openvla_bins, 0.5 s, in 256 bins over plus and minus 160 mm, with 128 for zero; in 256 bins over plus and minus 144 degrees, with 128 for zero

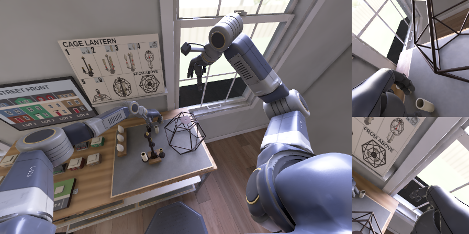R 87 -164 540, 0 68 74, -28 -71 65, 96, tips 15 -12 123, 24 105 124, 6 106 125, -10 40 66, -21 39 59. L -134 43 767, 0 68 74, -69 53 -49, 40, tips 15 -19 125, 23 -75 126, 7 -75 126, -10 -40 66, -22 -39 60. Base. Camera 702, 0 -67 -74

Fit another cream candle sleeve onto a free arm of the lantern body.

127 128 128 128 128 128 255 128 128 128 128 128 128 128 128 128 128 128 128 128 128 128 128 128 128 128 128 128 108 128 128 128 128 128 128 128 128 128 128 128 128 128 128 128 128 128 128
